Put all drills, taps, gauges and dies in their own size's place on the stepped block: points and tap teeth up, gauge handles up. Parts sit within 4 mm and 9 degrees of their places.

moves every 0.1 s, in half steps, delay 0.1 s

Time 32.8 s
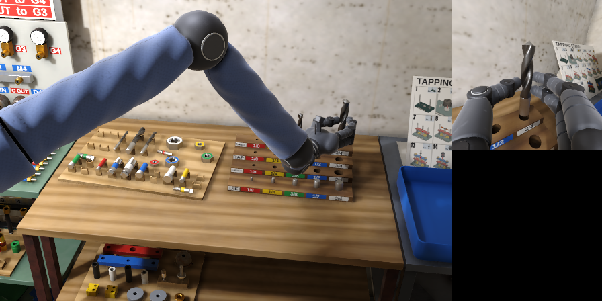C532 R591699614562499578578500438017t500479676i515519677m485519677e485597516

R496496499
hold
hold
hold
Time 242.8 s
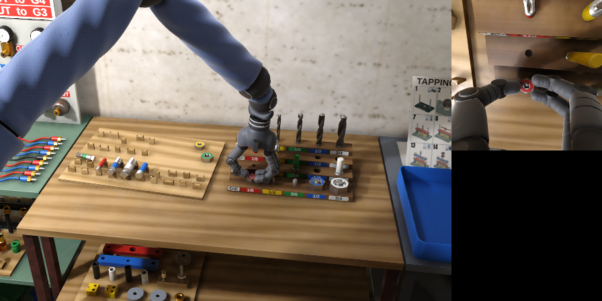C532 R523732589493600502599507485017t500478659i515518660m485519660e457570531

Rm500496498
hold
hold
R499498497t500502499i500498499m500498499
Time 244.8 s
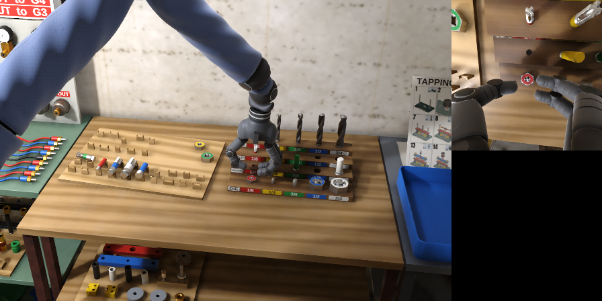C532 R523724589493600502599507485031t500472658i515526660m485526660e455566529

hold
hold
hold
R499486497
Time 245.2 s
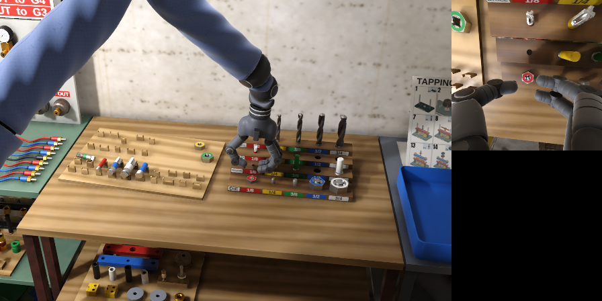C532 R523722589493600502599507485031t500472658i515526660m485526660e454564528

R499478497
R499482497
hold
R501496498
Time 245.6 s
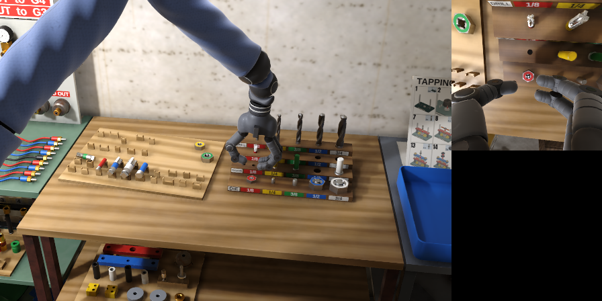C532 R523720589493600502599507485031t500472658i515526660m485526660e453563528

hold
hold
hold
hold
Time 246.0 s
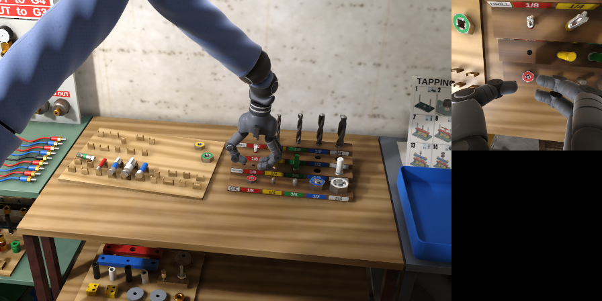C532 R523720589493600502599507485031t500472658i515526660m485526660e453563528

R500496496
R500496496
hold
hold
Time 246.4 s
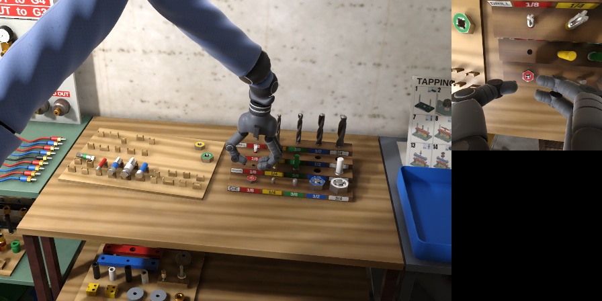C532 R523720589493600502599507485031t500472658i515526660m485526660e453563528

Rt500498503i500503503m500503503
Rt500488512i500516513m500516513
Rt500465519i500539519m500540519
Rt500449516i500549515m500549515
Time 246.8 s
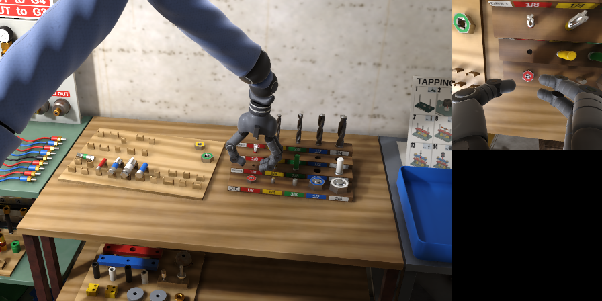C532 R523720589493600502599507485049t500464667i515536670m485536670e453562528

Rt500452505i500542505m500542505
hold
Rt500487497i500514497m500514497
hold
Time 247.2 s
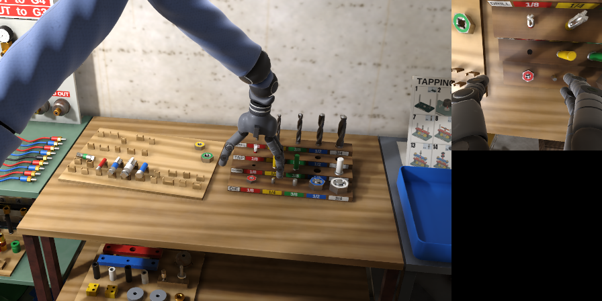C532 R523720589493600502599507485151t500411677i515585679m485585679e453562528

Rt500498500
Rt500501500i500499500m500499500
R495486496t500510500i500490500m500490500
R487470495t500512500i500488500m500488500
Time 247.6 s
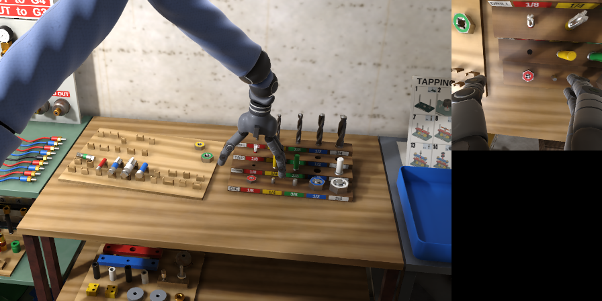C532 R523719589493600502599507485152t500410677i515588678m485588678e453562528

R471464491501500498500t500511500i500489500m500489500
R456468487499502497500t500508500i500489500m500489500
R446478485t500506500i500489500m500489500
R443488487t500506500i500489500m500489500
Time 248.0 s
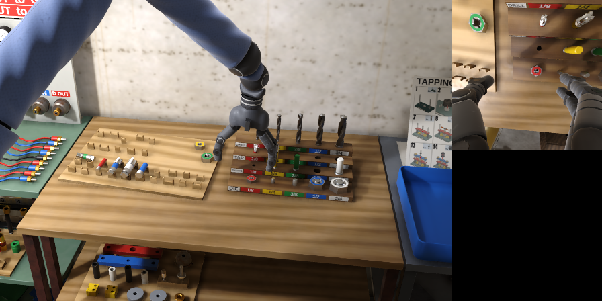C532 R516713587494600502599506484126t500424677i515572678m485572678e448556527

R442494484501500498500t500506500i500489500m500489500
R443492487t500507500i500489500m500488500
R439492485498500499500t500508499i500489500m500488500
R441494486498502499500t500508499i500489500m500488500
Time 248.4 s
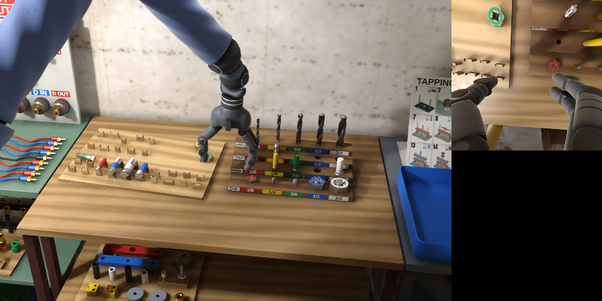C532 R504712585496600502599505484104t500432677i515559678m485558678e440549526

R440496488499502497500t500509500i500488500m500488500
R442494490t500509500i500488500m500488500
R438494493499500497500t500510500i500488500m500488500
R441494492500500496500t500509500i500488500m500488500
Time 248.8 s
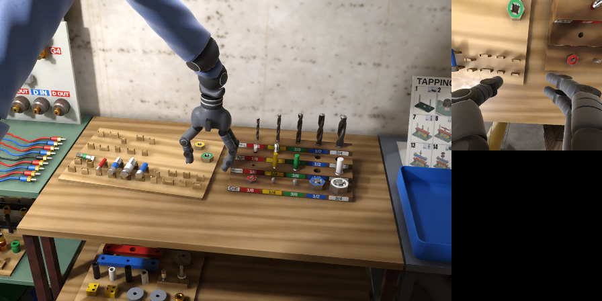C532 R491712583498600502599503483079t500443677i515545678m485544678e432544526

R440496494500502496500t500511500i500488500m500488500e462492515
R439494496500502496500t500512500i500488500m500488500
R441496497498500495500t500512500i500487500m500487500
R441496499500500496500t500512500i500487500m500488500
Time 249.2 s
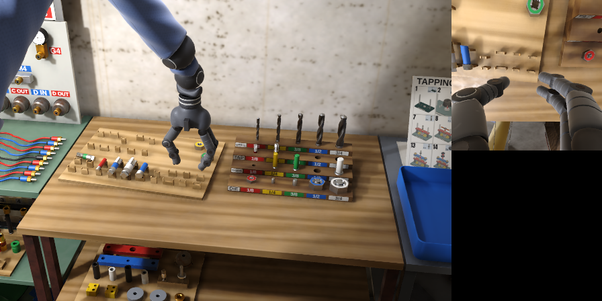C532 R478711583502600501598499482051t500457677i515530678m485529678e422539528

R440496500500502496500t500512500i500494500m500494500
R440496500498502495500t500512500i500495500m500496500e490494498
R441496503498500495500t500513500m500498500e519494484
R442496506500500494500t500501499i500497499m500497499e535496477
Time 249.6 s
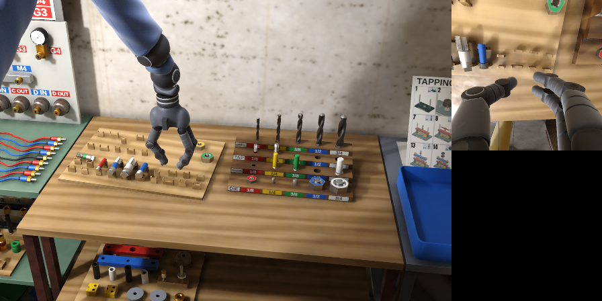C532 R465711584506600500598494481027t500472677i515521678m485521678e415536528

R441496507498500493500t500503498i500495498m500495498e538500480
R440498507498500493500t500502500i500499500m500499500e539508487
R441498509498502493500t500507499i500497499m500498499e541514494
R440498511499502491500t500509498i500495499m500496499e543520499
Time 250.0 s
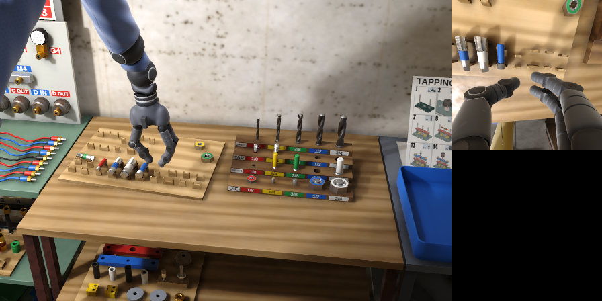C532 R452711586511599499598489481019t500476676i515518678m485517678e421534522

R439498513497500490500t500509497i500494498m500494498e543526506
R441498514497500490500t500498501i500502501m500502501e542534514
R442500516499500491500t500496503i500505502m500505502e541540520
R444500517499500491500e537544527
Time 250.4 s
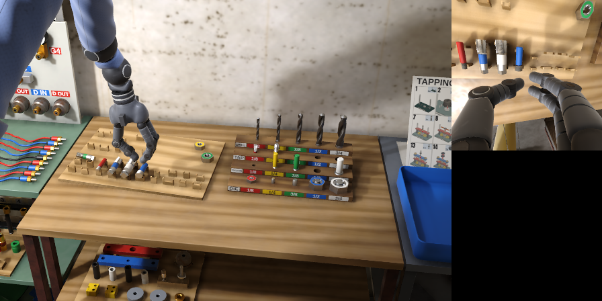C532 R440711589517598498596482480010t500482675i515515677m485515677e430538521

R442500518497502490500t500499501e534552534
R443500519497502490500m500501500e530556539
R445500520498500489500i500501500e505548547
R445500522498500489500
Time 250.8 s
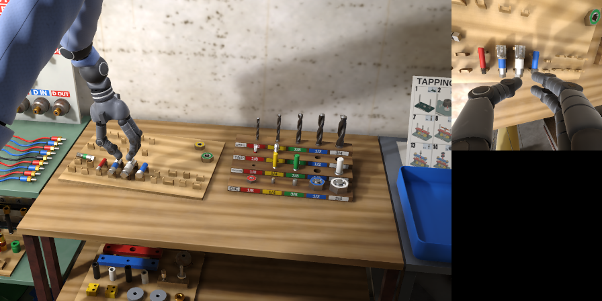C532 R428712594524597496595476480016t500480677i515518678m485519678e437546526

R445500522498502489500
R444502523498502489500e445524554
R446502524497500490500e467540554
R449504526497500490500e465540553
